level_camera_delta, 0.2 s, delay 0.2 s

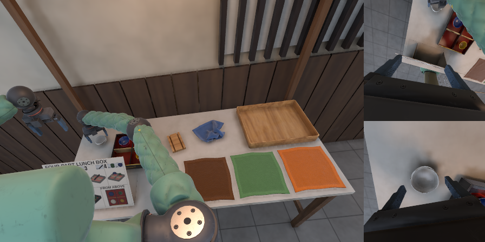R -683 1020 820, -1 100 -1, 87 1 49, 100. L -676 648 582, 0 100 0, 99 0 16, 110. Base. Camera 1878, -8 74 67, 99 10 0

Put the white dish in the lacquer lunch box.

R501532501501499499500 L500500501500500500500 B500500500
